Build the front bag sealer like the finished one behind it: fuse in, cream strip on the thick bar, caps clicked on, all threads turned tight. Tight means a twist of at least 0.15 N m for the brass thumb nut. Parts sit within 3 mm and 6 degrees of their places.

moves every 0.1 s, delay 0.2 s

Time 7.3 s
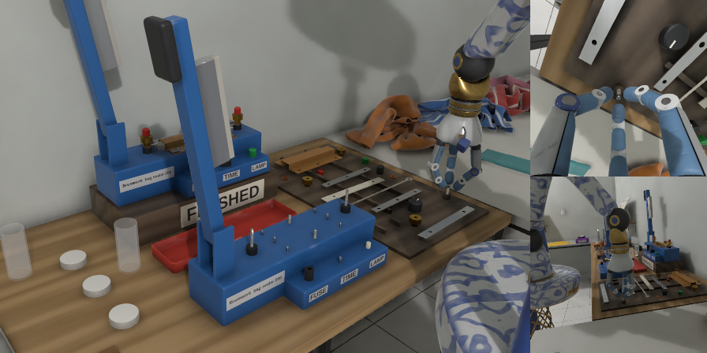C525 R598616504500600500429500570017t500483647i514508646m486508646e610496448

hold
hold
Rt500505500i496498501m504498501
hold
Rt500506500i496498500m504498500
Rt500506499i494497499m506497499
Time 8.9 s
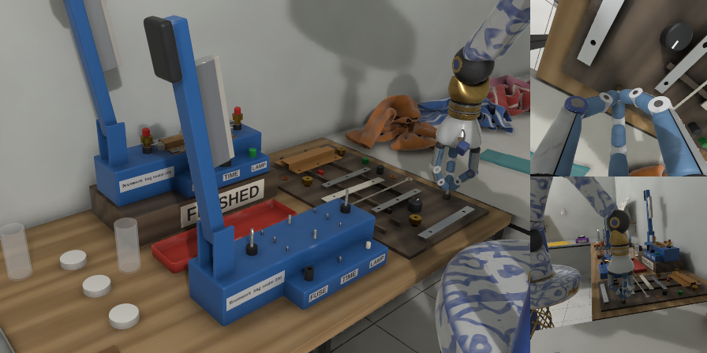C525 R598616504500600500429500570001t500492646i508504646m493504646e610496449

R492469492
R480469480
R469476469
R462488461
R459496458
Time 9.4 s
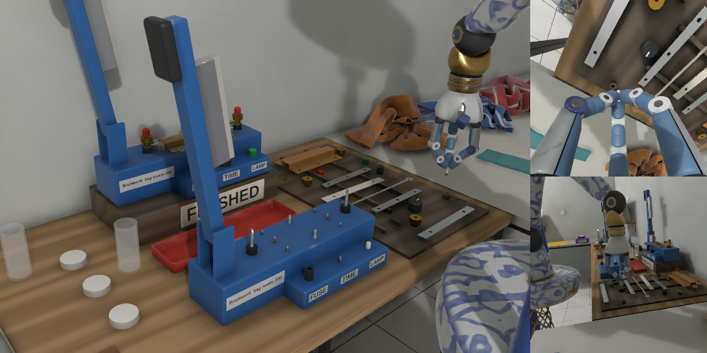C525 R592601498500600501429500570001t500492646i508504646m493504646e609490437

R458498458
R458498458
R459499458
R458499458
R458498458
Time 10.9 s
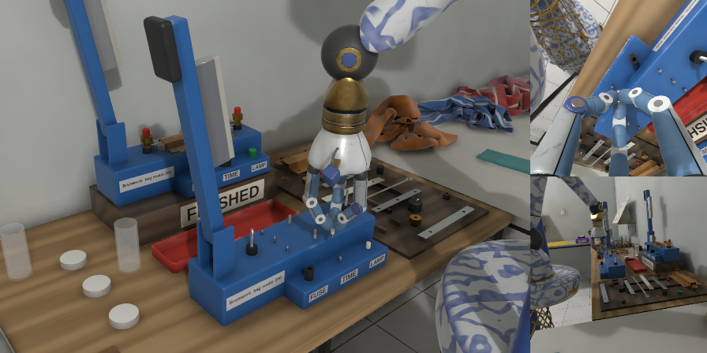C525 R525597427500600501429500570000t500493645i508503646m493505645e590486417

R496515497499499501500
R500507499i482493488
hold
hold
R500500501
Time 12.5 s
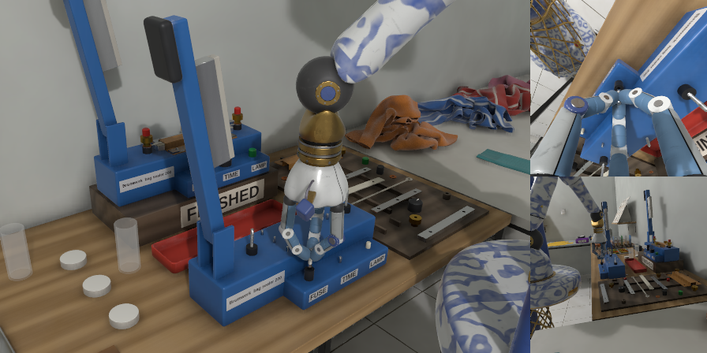C525 R518606422500600500428500570000t500493645i507504646m493505646e580491421

R500501500
R500502500500500499500
R500503500
R500504500i485491490m518493489
R501505499
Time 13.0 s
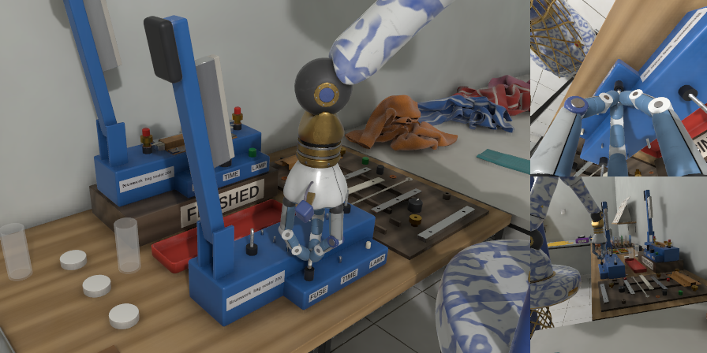C525 R518607422500600500428500570000t500493645i506506645m491502646e579491421

R501506499
R500506500
R500500500i486489490m519494489
hold
hold
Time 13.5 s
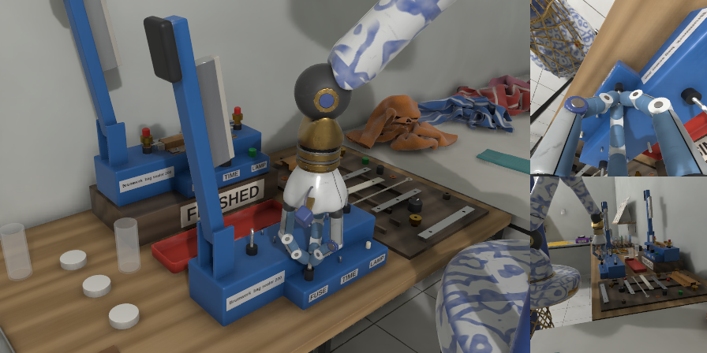C525 R518608422500600500428500570000t500493645i506506645m491502646e578492421

Rt500510494m520495488
R500500500
hold
Rt500510495i486489490m518493490
Rt500505498i493495496m509497496
Rt500500499i500501500m500499500
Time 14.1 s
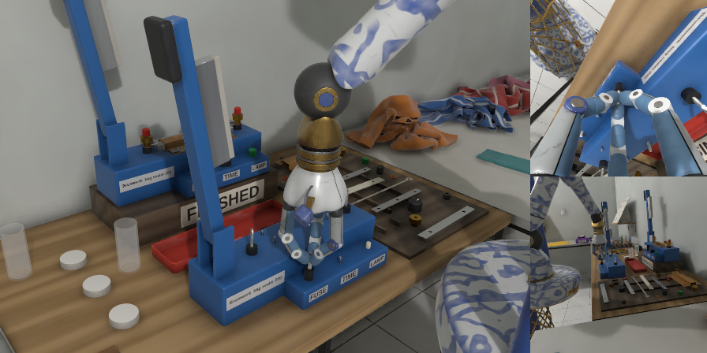C525 R518608422500600500428500570001t500493646i506506646m491503646e578492421

Rt500499500i501501500m499501500
Rt500499500i501501500
Rt500498500i502500500m499501500
Rt500497500i502501500m498502500
Rm498502499
Rt500498500i502501500
Rt500498500i503500500m499501500
Rt500498501m500501501
R500499500t500498501m500501501
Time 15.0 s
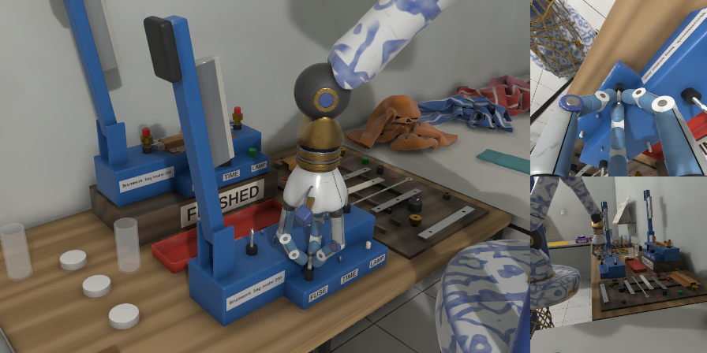C525 R518608422500600500428500570009t500488645i510508646m487506646e578492421

Rt500498501m500501500
R500495500
R500488500
R500487500
R500491500i501500500
R500495500
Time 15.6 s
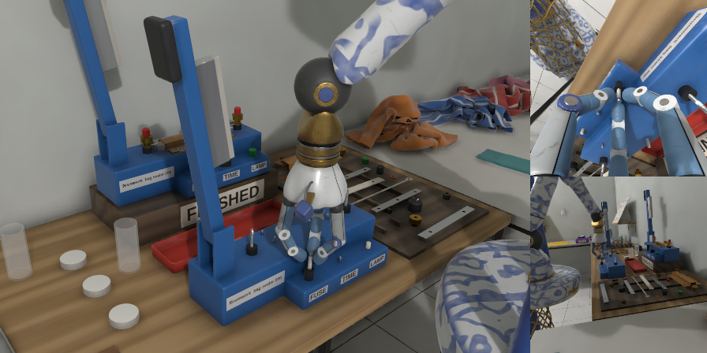C525 R518605422500600500428500570013t500486647i512507646m487507646e580491421

hold
hold
hold
R500500501t500505500i497498500m504498500
hold
Rt500505500i497498500m504498500
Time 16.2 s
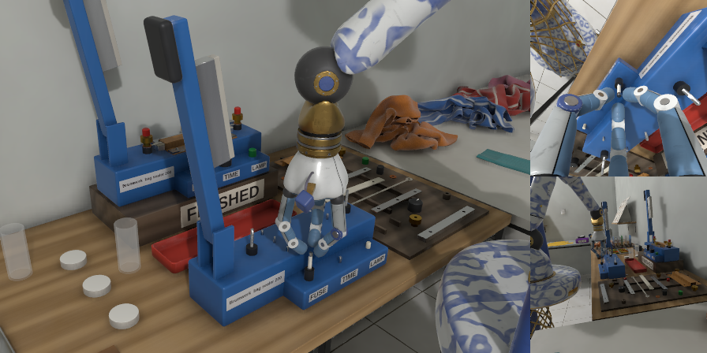C525 R518603422500600500428500570013t500486647i513507646m487507646e581490420

Rt500505500i496498500m504498500
Rt500505500m504498500
Rt500504500i496498500m504498500
R500502500i496498500m504497500
R500506500t500503499i495497500
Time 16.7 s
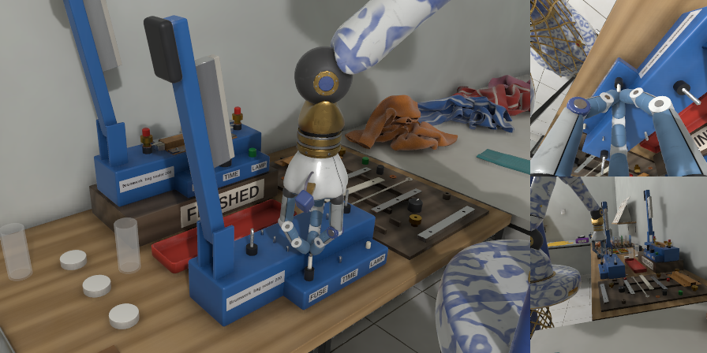C525 R518603422500600500428500570001t500493647i508505647m492505647e581490420

R500508500t500506497i495497497m506496496
R500507500t500507497i495497496m507496496
R500508499t500508497i493496495m508495495
R500510499t500507497
R501510499
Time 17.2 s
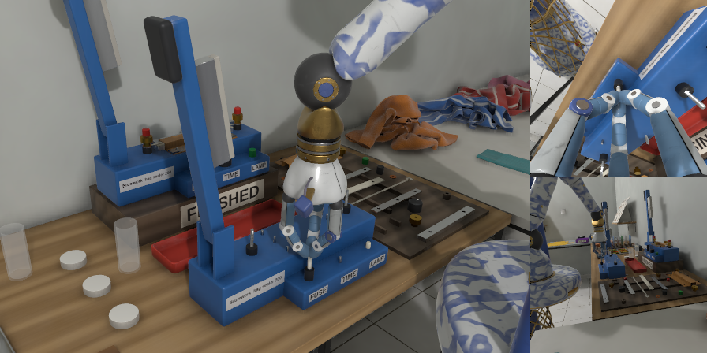C525 R518605422500600500428500570000t500496647i506504646m494504647e580491421

R501509499t500505497m507493495
R501509500
R501509500
R500509500
R500508500
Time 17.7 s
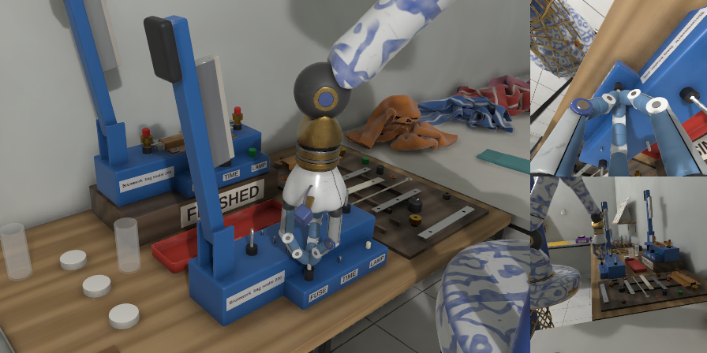C525 R518608422500600500428500570000t500495647i506504646m495504646e578492421

R500509500t500507497m508495496
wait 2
R500493500t500505498i496497498m506496498
R501478501t500502499i499499499m502499499
R506473504t500495500i503501500m497501500
R512477508500501500500t500490499i508504500m492504499
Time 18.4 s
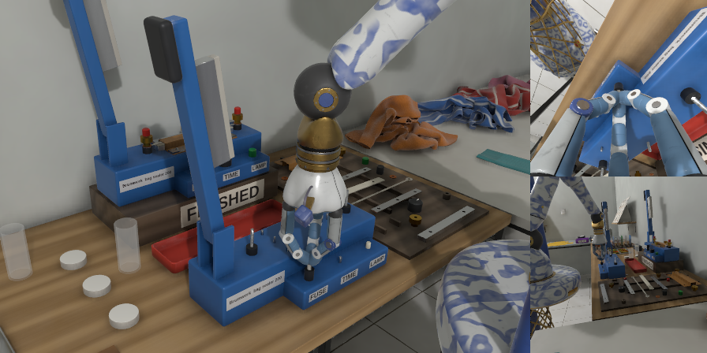C525 R517607422500600500428500570000t500496647i505504646m495504646e579491421

R516490512t500486499i512507500m488506500
R517500513t500484499i515509500m485509500
R511502508t500483500i516509500m483509500
R504501503500500500500t500483500i516509500m483510500
Rt500482500i517510500m483510500
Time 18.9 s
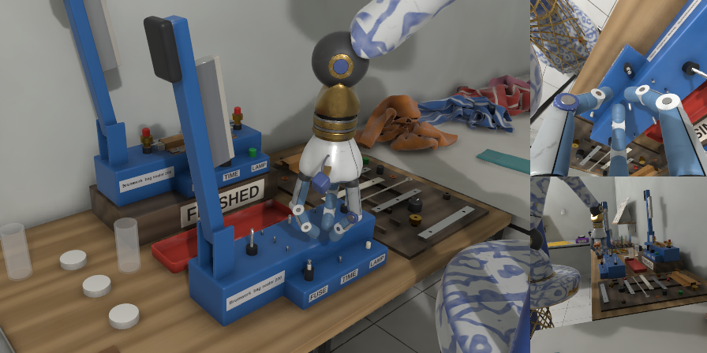C525 R524599427500600500429500570023t500480646i517510646m484510646e588487418

R500500500t500482500i517510500m484510500
Rt500483500i517510500m484509500
Rt500483500i516509500m484509500
Rt500483500i516509500m484509500
Rt500482500i516509500m484509500
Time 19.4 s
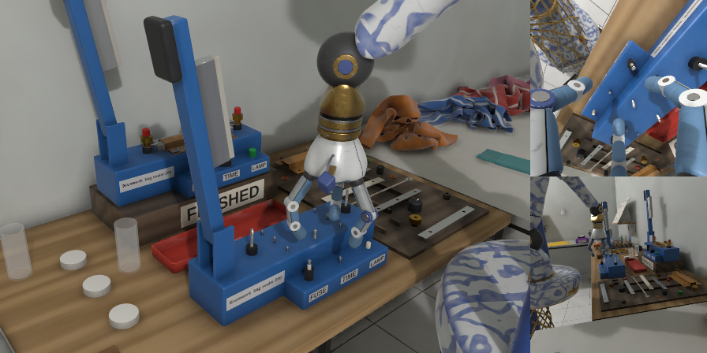C525 R525599428500600500429500570080t500452646i542524646m459524647e588487418

Rm488507500
Rt500490500i508505500m491505500
Rt500491500i507504500m492504500
Rt500492501i508505500m492504500
Rt500493500m494503500
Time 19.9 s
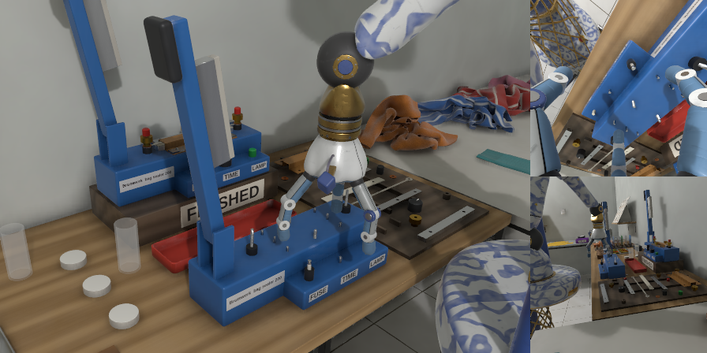C525 R525599428500600500429500570128t500429647i563536647m437536647e588487418

hold
hold
hold
hold
R503493502t500506500i495497500m505497500
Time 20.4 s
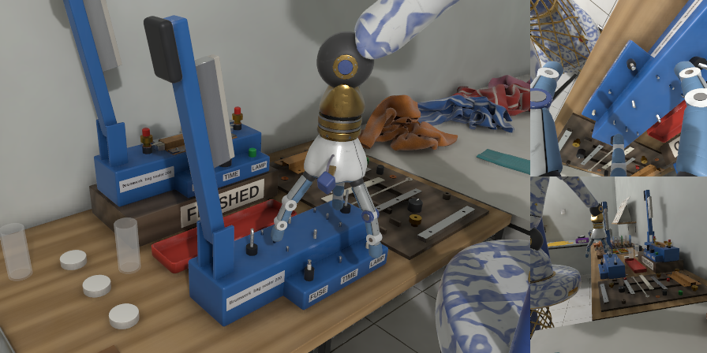C525 R525599428500600500429500570142t500418647i571541647m429541647e588487418

R508487506t500512500i490494500m510495500
R518492513t500511500i490494500m509495500
R527501521500501500500t500509499i491495499m509495499
R533506525t500506500i491495500m509495500
R536507526t500505500i490494500m509495500
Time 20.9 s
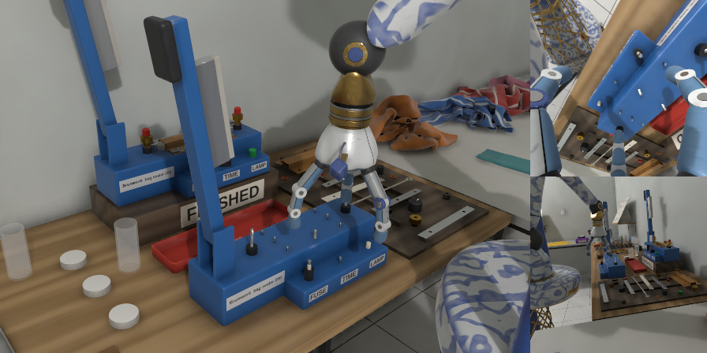C525 R531596432500600500429500570124t500430647i560535647m439535647e593485416

R537506528500501500500t500505500i490494500m510494500
R537506528t500507500i490494500m509495500
R536506527500501499500t500508500i490494500m509495500
R536507527501501499500t500508500i490494499m510494500
R537506527501501499500t500508500i490494494m510494497
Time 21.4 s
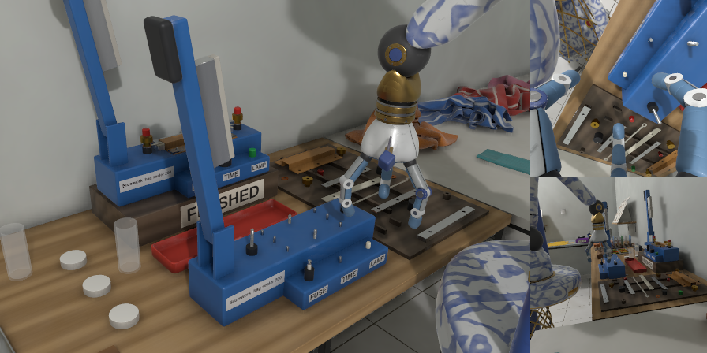C525 R550600448499600499430500571095t500440647i546526647m453527647e600483414

R537506527t500508500i490494490m510494493
R536506528500502500500t500508500i489494488m510494489
R536506527t500510496i490494491m510494488
R536506527501501499500t500512491i492496495m509495492
R536507527t500512489i498499499m503498497
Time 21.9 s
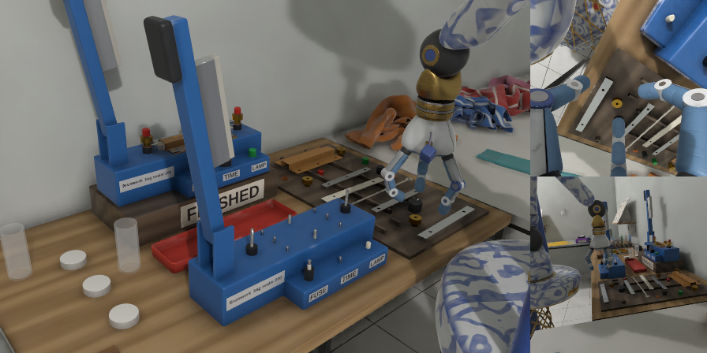C525 R570603464499600499432500573061t500453647i529516635m469518638e604483417

R535510526t500512490i498499500m503498499
R532514524t500510494m503498500
R523520518501501500500t500505499i498499499m502499499
R513525510t500497503i494496497m505497497
R505522504t500495501i499500500m501500500
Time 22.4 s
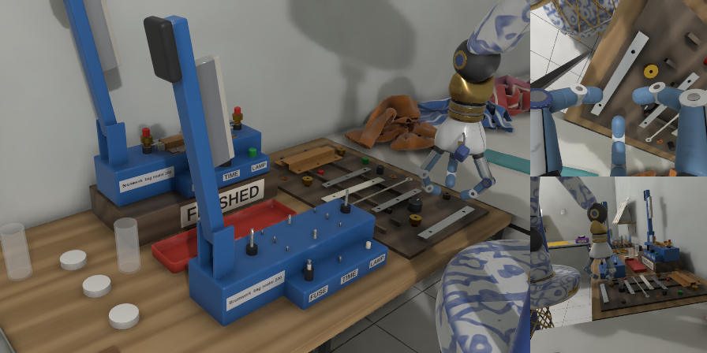C525 R589610478499600500432500574038t500472633i523514633m477513633e607486426

R502516501500500499500t500500498
R501508500t500503497
hold
Rt500504499i501500500
Rt500503500
